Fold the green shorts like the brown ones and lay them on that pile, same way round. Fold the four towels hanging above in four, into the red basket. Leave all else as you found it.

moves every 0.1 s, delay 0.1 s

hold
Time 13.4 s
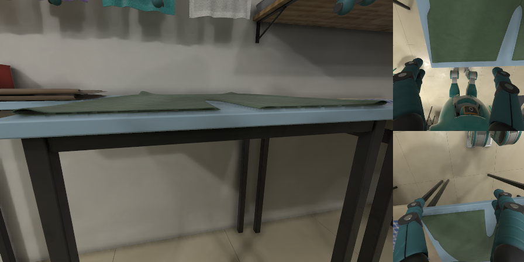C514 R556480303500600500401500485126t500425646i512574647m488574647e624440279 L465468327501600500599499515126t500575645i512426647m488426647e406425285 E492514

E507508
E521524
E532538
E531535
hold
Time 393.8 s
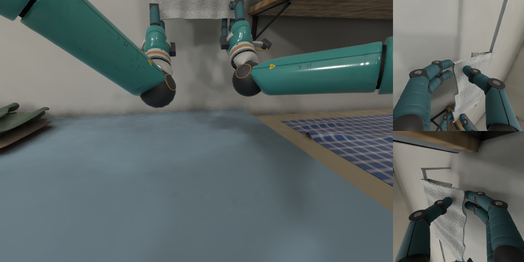C523 R519477396488436576490577563019t500481645i512518647m488518646e581499302 L471478387487435575511424436016t500515646i512482647m488482647e445473292 E492523

Rt500505500i500495500m500495500 Lt500494500i500506500m500505500
Rt500505500i500495500m500495500 Lt500494500i500506500m500505500
Rt500505500i500495500m500495500 Lt500494500i500506500m500505500
Rt500505500i500495500m500495500 Lt500494500i500506500m500505500
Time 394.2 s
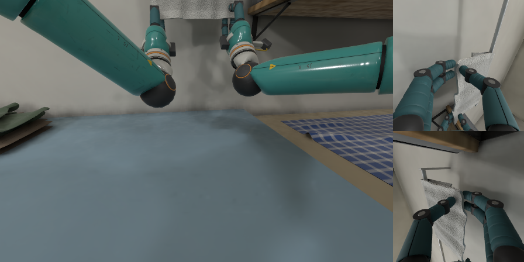C523 R519477396488436576490577563009t500487645i512513647m488513647e581499302 L471478387487435575511424436005t500509646i512488647m488487647e445473292 E492523

Rt500505500i500495500m500495500 Lt500494500i500506500m500506500
Rt500505500i500495500m500495500 Li500506500m500506500
Rt500505500i500495500m500495500 Lt500495499i500507499m500507499
Rt500505500i500494500m500495500 Lt500497499i500509499m500508499
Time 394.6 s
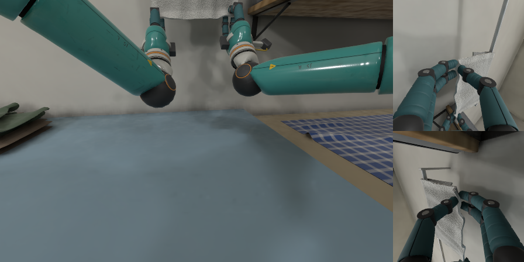C523 R519477396488436576490577563000t500492646i512508647m488508647e581499302 L471478387487435575511424436000t500506647i512491648m488490648e445473292 E492523

Rt500506499i500494499m500494499 Lt500497498i500509498m500509498
Rt500502499i500493499m500493499 Lt500494497i500505497m500504498
Rt500514493i500489495m500489495 Lt500482491i500513493m500512494
Rt500524486i500481490m500481490 Lt500472484i500520489m500519489
Rt500533479i500475485m500475485 Lt500466478i500526485m500525486
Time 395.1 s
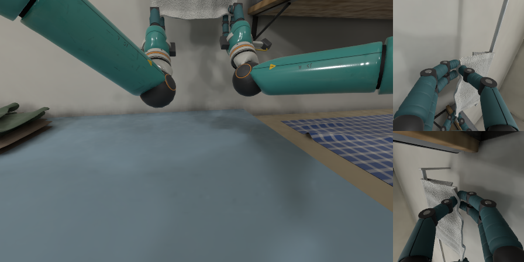C523 R519477396488436576490577563000t500491647i512506648m488506648e581499302 L471478387487435575511424436000t500507647i512493648m488493648e445473292 E492523

Lt500468479i500525486
hold
hold
hold
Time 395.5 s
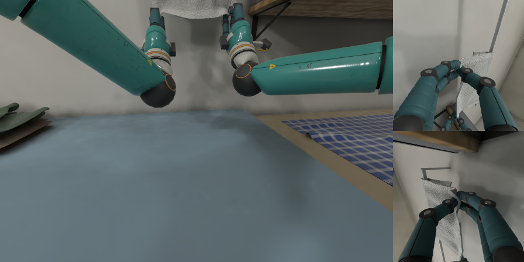C523 R519477396488436576490577563000t500494646i512504647m488505647e581499302 L471478387487435575511424436000t500503646i512495647m488494647e445473292 E492523

hold
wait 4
R500497494498500500500 L500496496498500500500e496486501
R500494488496500500500e515495497 L501491491495500499500
R501491485495500499500 L501487487494500499500
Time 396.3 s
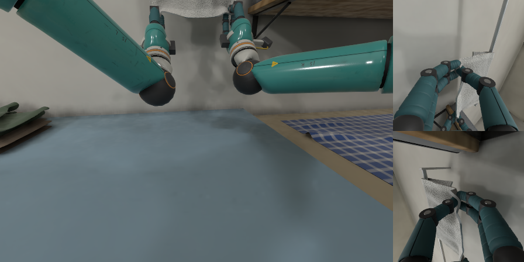C523 R519475394488438578490579561000t500494646i512504647m488505647e584498301 L471477385487438578511421439000t500503646i512495647m488494647e443467293 E492523

R501491484494500499500 L501487486494500499500
R500494484493500499500 L501490487493501499500
R500491483493500499500 L501489486493501499500
R500490483492499499500 L500489485492500499500
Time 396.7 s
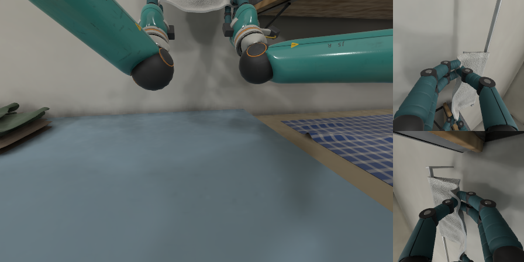C523 R520473388487445583491584554000t500494646i512504647m488505647e590497300 L471473380487446583509416446000t500503646i512495647m488494647e439459292 E492523

R499492484491499499500t500530481 L501490485491500499500
R499492485491500498500 L500491485491500499500
R499492485490500498500 L499492485490500499500
R498492484490500499500 L499492485490500498500t500470480
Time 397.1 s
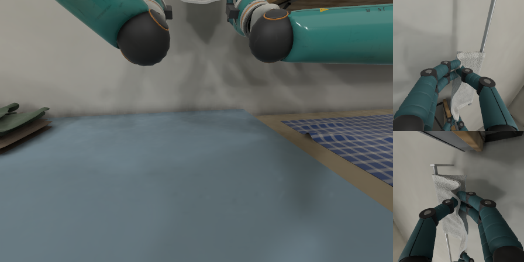C523 R520469381485457589493590542000t500494646i512504647m488505647e597493298 L471469373485458590507409459000t500503646i512495647m488494647e433448290 E492523

R497492484489500499500 L499492484490500498500
R498492483489500498500e508483501 L498492483489500499500e489477491
R498492481489500498500 L498492482489500499500
R497493480488500499500 L498491480489500498500
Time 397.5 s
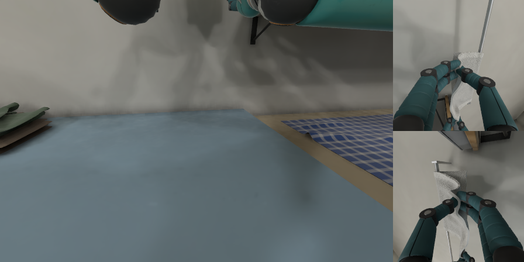C523 R519466374484472595496596527000t500494646i512504647m488505647e600487298 L471466366484473595505404474000t500503646i512495647m488494647e427439286 E492523

R496492479488500499500 L497491479489500498500
R496492478489500498500 L497491479489500499500
R496492478489499498500 L497492478489500499500
R496493478488500499500 L496493477489500498500
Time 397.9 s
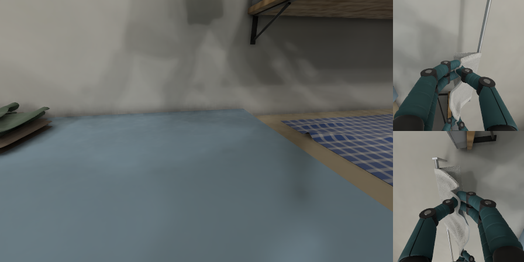C523 R518463364484490598498599510000t500494646i512504647m488505647e602481299 L470463356484490598502400490000t500503646i512495647m488494647e421430281 E492523

R496495477489500499500 L495494477489500498500
R494497476489500498500 L494495478489500499500e489484485
R494497476489500498500 L494497478489500499500e490483484
R493497477490500499500 L494497477490499499500e489485485
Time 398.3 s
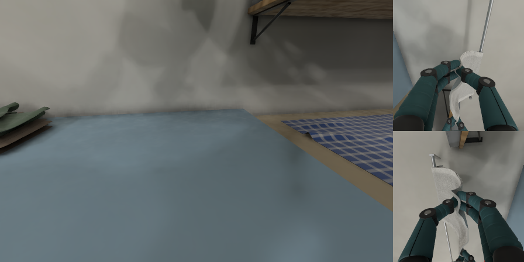C523 R516461354484506598501600494000t500494646i512504647m488505647e600476301 L468461346484507598499400507000t500503646i512495647m488494647e415423275 E492523

R493499478491500499500 L493498478491499499500
R493499480491500499500 L493498480492500499500
R493499481492500499500 L493499482492500499500
R493500482493500499500 L493499483493500499500
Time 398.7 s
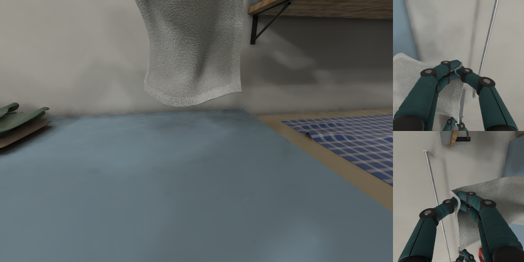C523 R514461344484520597503598480000t500494646i512504647m488505647e594472304 L465461337484520597497402520000t500503646i512495647m488494647e410418268 E492523

R493502484494500499500 L493501484494500499500
R494502486494500499500 L494502486494500499500
R494502488495500499500 L495502488495500499500
R497501493 L497501493
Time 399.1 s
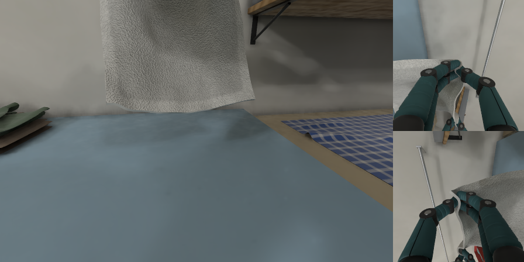C523 R511462338484529595505596472000t500494646i512504647m488505647e588470307 L462462330485529594495404529000t500503646i512495647m488494647e405416264 E492523

R499501498499500500500
R500500500499500500500
hold
hold
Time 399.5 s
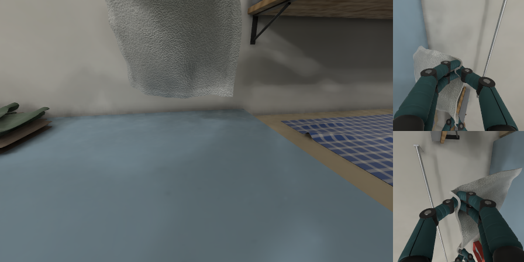C523 R510462336484530594505595470000t500495646i512504647m488505647e586469307 L462462329485530594495405530000t500503646i512495647m488494647e404416262 E492523

hold
hold
hold
hold
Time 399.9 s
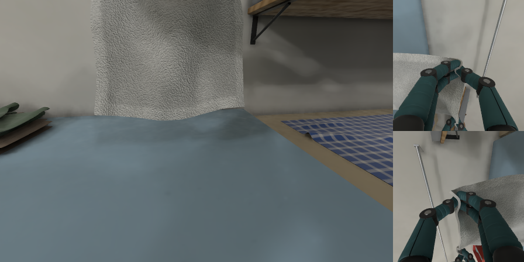C523 R510462336484530594505595470000t500495646i512504647m488505647e586469307 L462462329485530594495405530000t500503646i512495647m488494647e404416262 E492523

hold
hold
hold
hold
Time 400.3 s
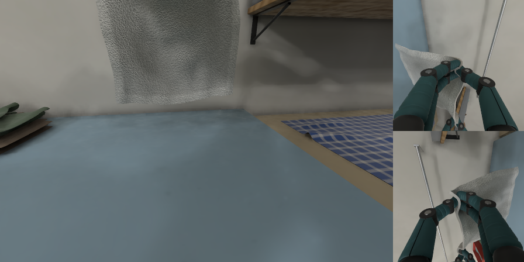C523 R510462336484530594505595470000t500495646i512504647m488505647e586469307 L462462329485530594495405530000t500503646i512495647m488494647e404416262 E492523

hold
hold
hold
hold
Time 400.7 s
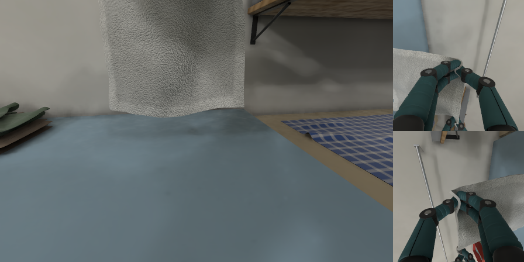C523 R510462336484530594505595470000t500495646i512504647m488505647e586469307 L462462329485530594495405530000t500503646i512495647m488494647e404416262 E492523

hold
hold
hold
hold
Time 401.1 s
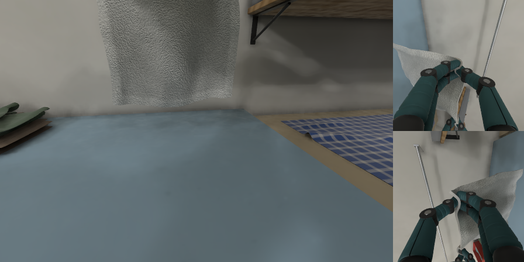C523 R510462336484530594505595470000t500495646i512504647m488505647e586469307 L462462329485530594495405530000t500503646i512495647m488494647e404416262 E492523

hold
hold
hold
hold
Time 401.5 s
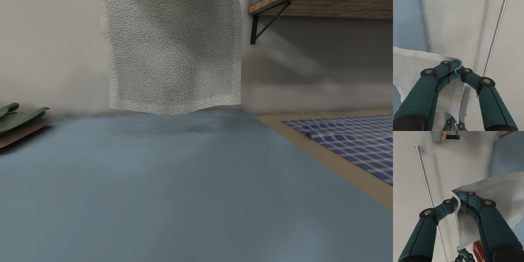C523 R510462336484530594505595470000t500495646i512504647m488505647e586469307 L462462329485530594495405530000t500503646i512495647m488494647e404416262 E492523

hold
hold
hold
hold
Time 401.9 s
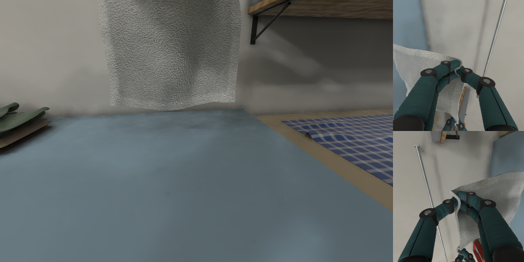C523 R510462336484530594505595470000t500495646i512504647m488505647e586469307 L462462329485530594495405530000t500503646i512495647m488494647e404416262 E492523

hold
hold
hold
hold
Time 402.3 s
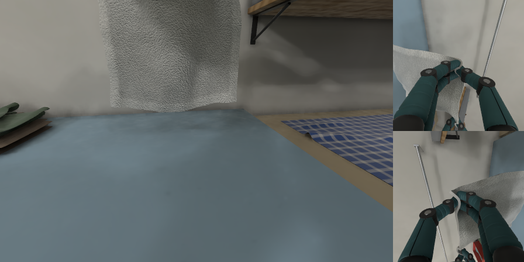C523 R510462336484530594505595470000t500495646i512504647m488505647e586469307 L462462329485530594495405530000t500503646i512495647m488494647e404416262 E492523

hold
hold
hold
hold
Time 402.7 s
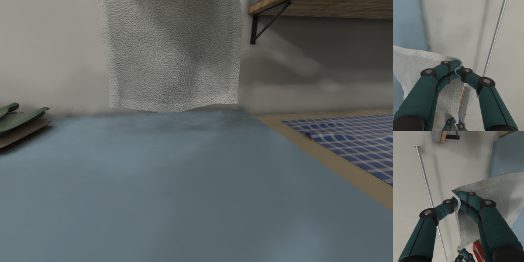C523 R510462336484530594505595470000t500495646i512504647m488505647e586469307 L462462329485530594495405530000t500503646i512495647m488494647e404416262 E492523

hold
hold
hold
hold
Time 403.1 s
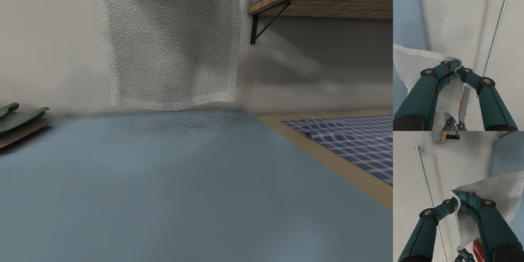C523 R510462336484530594505595470000t500495646i512504647m488505647e586469307 L462462329485530594495405530000t500503646i512495647m488494647e404416262 E492523

hold
hold
hold
hold
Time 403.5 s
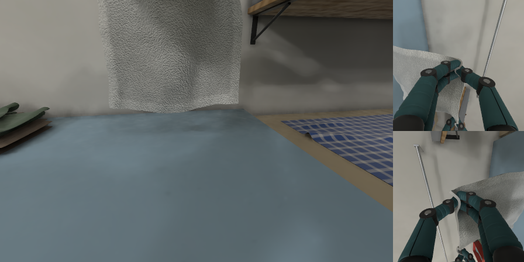C523 R510462336484530594505595470000t500495646i512504647m488505647e586469307 L462462329485530594495405530000t500503646i512495647m488494647e404416262 E492523

hold
hold
hold
hold
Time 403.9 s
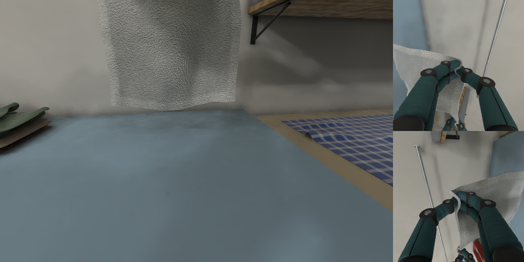C523 R510462336484530594505595470000t500495646i512504647m488505647e586469307 L462462329485530594495405530000t500503646i512495647m488494647e404416262 E492523

hold
hold
hold
hold
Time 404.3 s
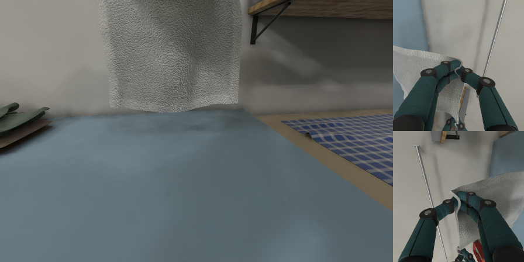C523 R510462336484530594505595470000t500495646i512504647m488505647e586469307 L462462329485530594495405530000t500503646i512495647m488494647e404416262 E492523

hold
hold
hold
hold
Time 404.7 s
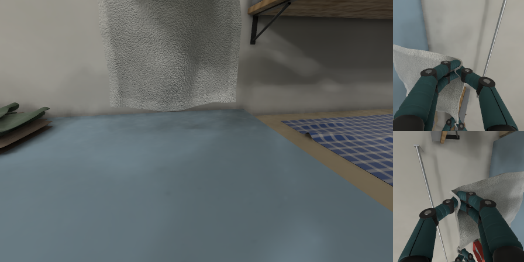C523 R510462336484530594505595470000t500495646i512504647m488505647e586469307 L462462329485530594495405530000t500503646i512495647m488494647e404416262 E492523

hold
hold
hold
hold
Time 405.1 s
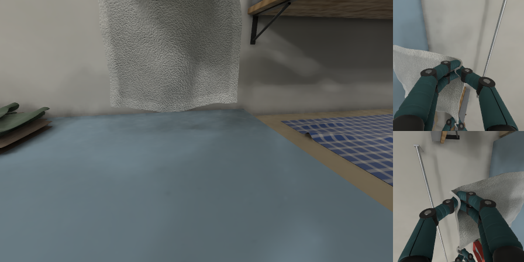C523 R510462336484530594505595470000t500495646i512504647m488505647e586469307 L462462329485530594495405530000t500503646i512495647m488494647e404416262 E492523

hold
hold
hold
hold
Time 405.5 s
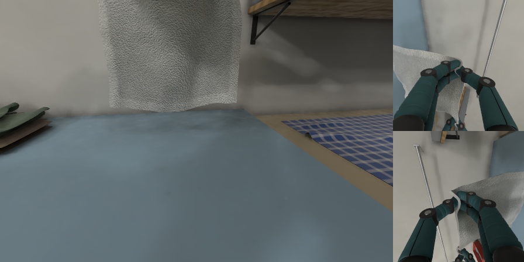C523 R510462336484530594505595470000t500495646i512504647m488505647e586469307 L462462329485530594495405530000t500503646i512495647m488494647e404416262 E492523

hold
hold
hold
R500503500499500500500e502496499 L500503499498500500500
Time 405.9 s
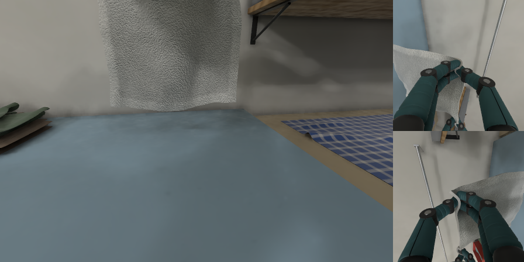C523 R510462336484530594505595470000t500495646i512504647m488505647e586469307 L462462329485530594495405530000t500503646i512495647m488494647e404416262 E492523

R500506499498500500500e503494499 L500506498497500500500
R500507497497500500500e503494499 L500507497497499500500
R499508497497500500500e502495500 L500508497497499500500
R500508497497500500500e502494499 L500508497497500499500
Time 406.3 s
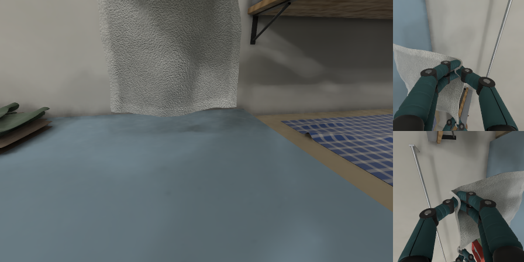C523 R510465336484533593505594467000t500495646i512504647m488505647e587468307 L462464328484534593495406534000t500503646i512495647m488494647e404416263 E492523

R500509497496500499500e503496500 L500510497497500499500
R500508498496500499500e502494499 L500508497497500500500
R500511498496500500500e502496499 L500510497496500500500
R499510498496500500500e501495499 L500511498496500499500
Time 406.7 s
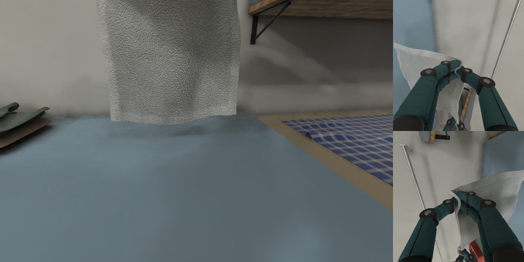C523 R510469335485538591506592462000t500495646i512504647m488505647e587465307 L462468326484538591494408538000t500503646i512495647m488494647e404417264 E492523

R499511498496500499500e502497500 L499511498496500499500
R499511499496500499500e502495499 L499511499496500500500
R500513500496500500500e504499499 L500513499496500500500
R500512500497500500500e503502499 L500513500497500499500
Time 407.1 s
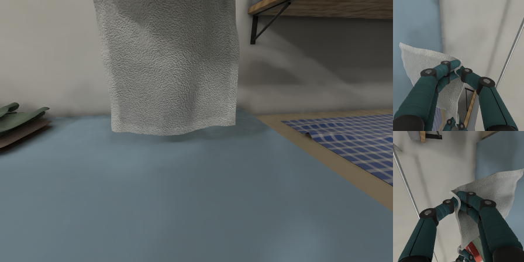C523 R510474334485543589507590457000t500495646i512504647m488505647e588464306 L462473326485544589493410543000t500502646i512495647m488494647e404418265 E492523

R499516500497500499500 L499515500497500499500
R498515500498499500500 L499515500498500500500
R499516500497500500500 L499517500498500500500
R500515500497500499500 L499515500498500500500
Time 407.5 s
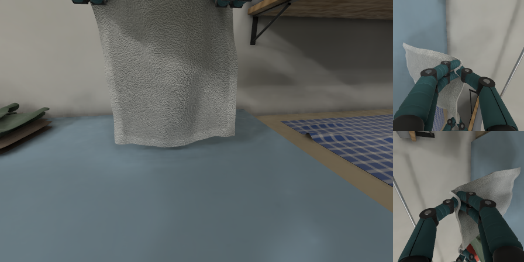C523 R510481334485547587507588454000t500495646i512504647m488505647e589466306 L462480325485547587493412546000t500502646i512495647m488494647e404421267 E492523

R499514500498500499500 L499514500497500499500
R498511502498500500500 L499512501497500499500
R498509505498500500500 L498510504
R498508510 L498508509499500500500
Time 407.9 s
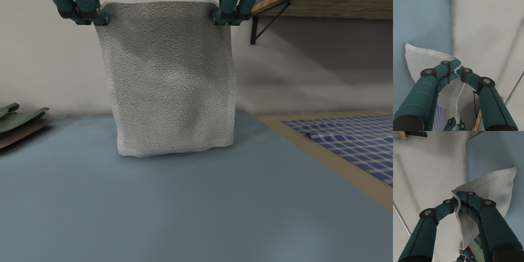C523 R509486334486550585508587451000t500495646i512504647m488505647e589469306 L461486326485550585492414550000t500502646i512495647m488494647e404424269 E492523

R498507515499500500500 L498507514
R498506517498500500500 L498507517499500500500e500502502
R498507517 L498507517498500500500
R498508515499500500500 L498507515
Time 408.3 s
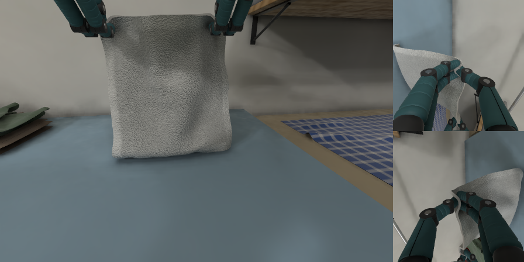C523 R508490342486552584508585449000t500495646i512504647m488505647e590471306 L460489333485552584492415551000t500502646i512495647m488494647e404426270 E492523

R498509514498500500500 L498509514498500500500
R498510513 L498510514
R498510513499500500500 L498511513498500499500
R498511513498500500500 L498511512
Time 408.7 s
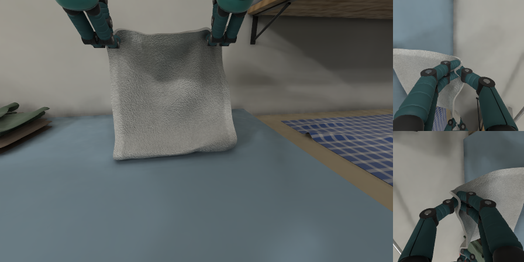C523 R507494347486554583508584447000t500495646i512504647m488505647e590473306 L459494339486554583491416554000t500502646i512495647m488494647e404429272 E492523

R498511512 L498511512499500500500
R498511512499499500500 L498512512499500500500
R499511512499499500500 L498511512499500500500
R499511511499500499500 L498511512498500500500
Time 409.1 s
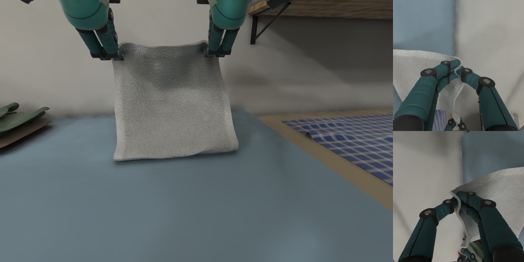C523 R506499353486556582509583445000t500495646i512504647m488505647e590475306 L458499344486556582491417555000t500502646i512495647m488494647e405432275 E492523

R498511511499500499500e496510500 L498511511
R498512511498500500500e497511500 L498512511499500499500
R499512511 L499512511499500499500
R499511511499500500500 L499511511498501500500
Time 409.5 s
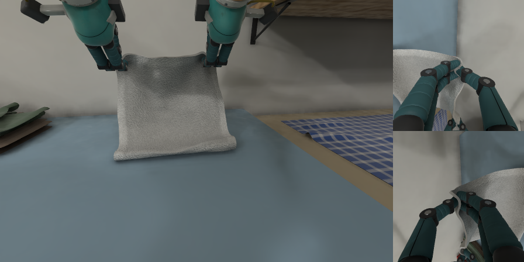C523 R505504358486557581509582443000t500495646i512504647m488505647e588478306 L457504349486557581490418557000t500502646i512495647m488494647e406436277 E492523

R498510511499500500500 L499510510
R498510510498500500500 L498511510499500500500
R499510510498500500500 L498510510498500499500
R499510510 L499509510
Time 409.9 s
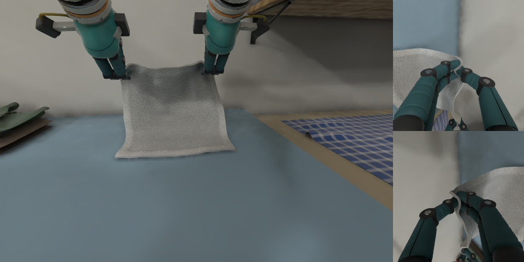C523 R505508362486559579509581441000t500495646i512504647m488505647e587480306 L456508354486560579490420559000t500502646i512495647m488494647e406438278 E492523

R498510509499500500500 L499510509499500500500
R499509509498500500500 L499510509499500500500
R499509509 L498509509498500500500
R499508509499500499500 L498508509
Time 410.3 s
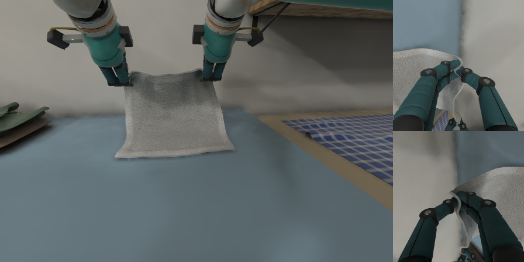C523 R504512366486561578509579440000t500495646i512504647m488505647e586481306 L456512357487561578490421560000t500502646i512495647m488494647e407441280 E492523

R499508508499500499500 L499508508499500500500
R499507508498500500500 L499508508499500499500
R498507507 L499508508
R498507507499500500500 L499507507498500500500
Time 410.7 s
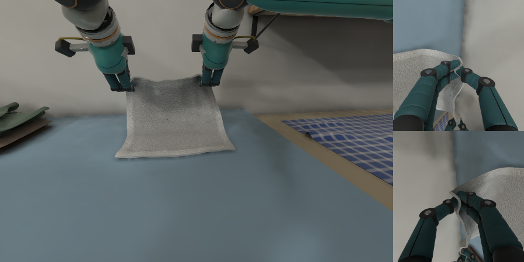C523 R503516370487562577510578438000t500495646i512504647m488505647e584483306 L455516361487562577490422561000t500502646i512495647m488494647e409444282 E492523

R499507507499500500500 L498506507
R500506507499500500500 L499505507499500500500
R499506507499500500500 L499506506
R499505506499500500500 L499505506499500500500
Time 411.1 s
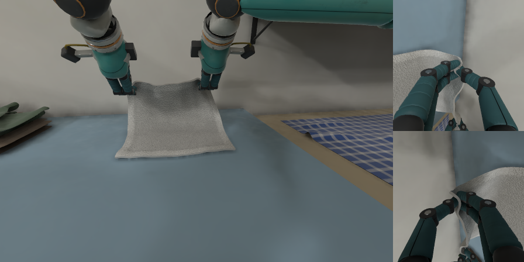C523 R503519373487563576510577437000t500495646i512504647m488505647e583484307 L454519364487564576490423563000t500502646i512495647m488494647e410446283 E492523

R499504505499500500500 L499504505e505499502
L500503503
hold
hold
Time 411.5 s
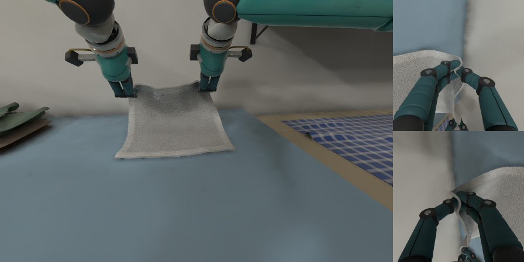C523 R502520374487564576510577437000t500495646i512504647m488505647e582484307 L454520366487564575490423563000t500502646i512495647m488494647e411446283 E492523

hold
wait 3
R501500497499500500500 L501500497499500500500
R502501495 L502500494
R503501493499500499500 L503499493499500499500
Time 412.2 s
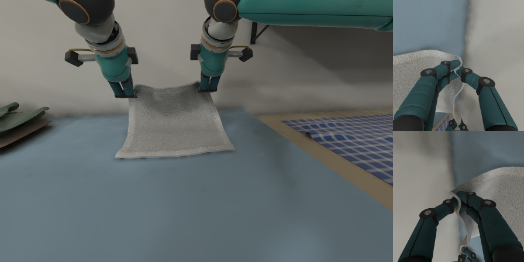C523 R503520373487565575510576436000t500495646i512504647m488505647e583484306 L454520364487565575490424564000t500502646i512495647m488494647e411445283 E492523

R503501492 L503500492
R502500491499500500500 L503500491499500500500
R503501490498500500500 L503501491498500500500
R503501490 L503500491
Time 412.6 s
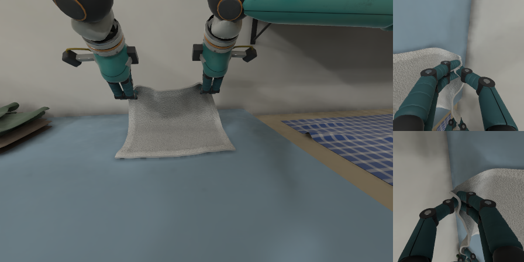C523 R504520370487566574511575435000t500495646i512504647m488505647e584484306 L456520361487566574489425565000t500502646i512495647m488494647e410445283 E492523

R503501490498500499500 L503501490499500500500
R503502489498500499500 L504502489498500500500
R503503488498500500500 L504503488498500499500
R504505488498500500500 L503504488498500499500
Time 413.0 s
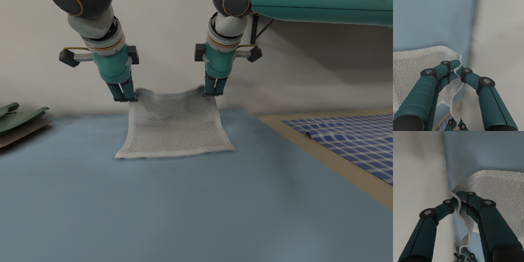C523 R506521364488568572511573433000t500495646i512504647m488505647e586484305 L458521356488568572489427567000t500502646i512495647m488494647e410444282 E492523

R504505488 L503506488498500500500
R503506488498500499500 L503507488498500500500
R503507488497500499500 L504508487498500500500
R503508488 L503508487498500500500
